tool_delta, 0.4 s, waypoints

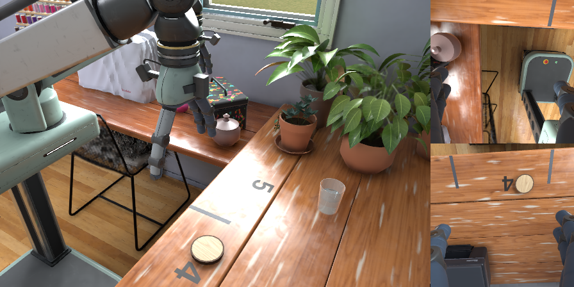R -51 308 470, 0 100 0, 50 0 87, 126, tips 0 -75 146, 12 74 147, -12 74 147. L -62 364 932, 0 100 0, -50 0 -87, 126, tips 0 75 145, 12 -74 147, -12 -74 147. Camera 688, 0 54 84, 100 0 0

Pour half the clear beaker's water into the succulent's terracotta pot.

R500500500 L515500510500505500482t500488500i500513500m500513500
